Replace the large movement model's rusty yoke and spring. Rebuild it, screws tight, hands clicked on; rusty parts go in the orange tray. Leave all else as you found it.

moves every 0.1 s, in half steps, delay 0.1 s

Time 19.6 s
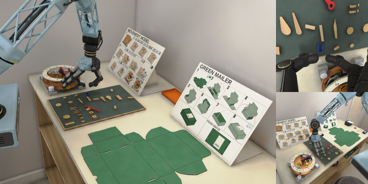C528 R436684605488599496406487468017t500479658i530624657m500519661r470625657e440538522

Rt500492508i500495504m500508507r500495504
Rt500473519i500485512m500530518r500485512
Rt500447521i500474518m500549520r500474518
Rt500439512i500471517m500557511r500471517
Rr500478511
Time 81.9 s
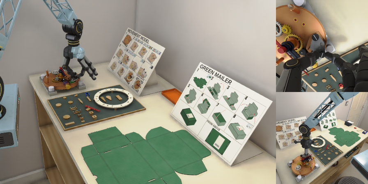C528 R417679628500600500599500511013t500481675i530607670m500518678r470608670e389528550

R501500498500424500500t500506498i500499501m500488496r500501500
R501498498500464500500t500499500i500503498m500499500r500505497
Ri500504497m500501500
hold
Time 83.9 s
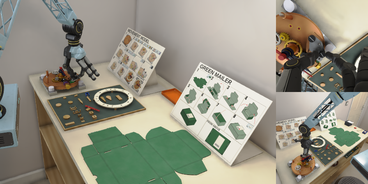C528 R417679628500600500600500491016t500479676i530619662m500519678r470624657e385528552

R499500497502392501500t500517492i500496504m500472487r500492506
R501498498502404501500t500511496i500498502m500482493r500496503
R501498498500442500500t500502500i500501499m500496499r500504497
R500496500t500499501m500501501r500505496
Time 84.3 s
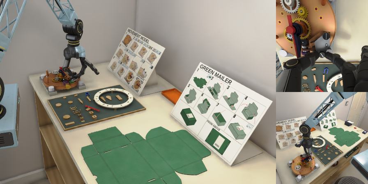C528 R417679628500600501585500552014t500480675i530616665m500518678r470619662e393528549

R498494499t500498500m500501500r500505496
R501492498500490500500t500498500i500502498m500501500
R500492500502454501500t500498500m500501500
R500496500500420500500t500497500i500501499m500503500
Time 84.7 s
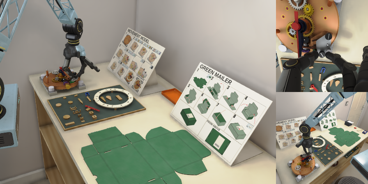C528 R417677628500600501578500563019t500478676i530618662m500520678r470624658e394527548

R501500498500404500500
R500500500500400500500i500502499
R500500500500400500500i500504497
R502500501500400500500i500504496r500500499
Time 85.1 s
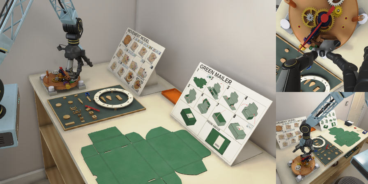C528 R417677628500600500520500598024t500476676i530621660m500523678r470624658e402528545

R501502498500400500500i500503497
R500500500502412501500r500501499
R500498500502448501500i500502498
R500498500500482500500
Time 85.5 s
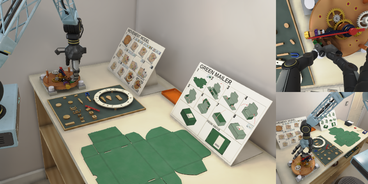C528 R417677628500600501463499593024t500475676i530624658m500523678r470625656e410530542

R500500500i500501499
hold
hold
hold
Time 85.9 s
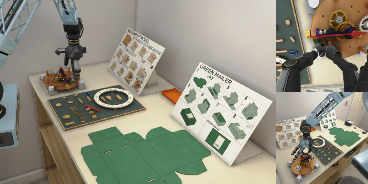C528 R417677628500600500462500592024t500475676i530624657m500523678r470625657e410530542

R501504498505500502500
R503506499509500504500m500499500
R503508497507500503500
R501508498504500502500
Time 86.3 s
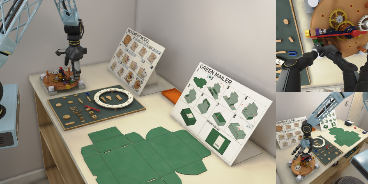C528 R418678628498600505462495592023t500475676i530624657m500522678r470625657e412530541

hold
R500502500
hold
Rt500504500m500496500
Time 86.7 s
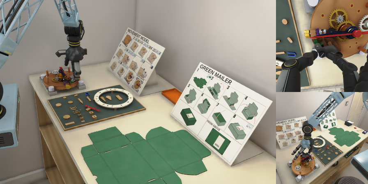C528 R417679628498600505462495592023t500475676i530624657m500521678r470625657e412530541

Rt500505500m500495500
Rt500505500m500495500
Rt500505500m500495500
Rt500503499i500500501m500494498r500499501
Rt500509496i500495504m500486494r500494505
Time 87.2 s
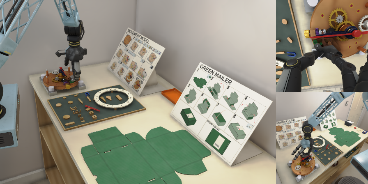C528 R417679628498600505462494592016t500479677i530624657m500518679r470625657e412530541

Rt500514494i500493506m500478490r500493506
Rt500515493i500493506m500477489r500493506
Rt500515494i500492506m500477490r500492506
Ri500492506r500492506
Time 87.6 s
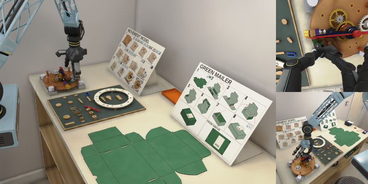C528 R417679628498600505462494592014t500480675i530617663m500517678r470617664e412530541

Ri500492506r500492506
Ri500492505r500492505
Ri500492505r500492505
Ri500492505r500493504
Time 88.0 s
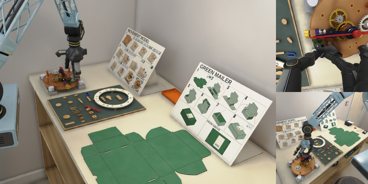C528 R417679628498600505462494592014t500480676i530607670m500517678r470607670e412530541

Ri500492505r500493504
Ri500492504r500494503
Ri500495502r500495502
Ri500497501r500496502
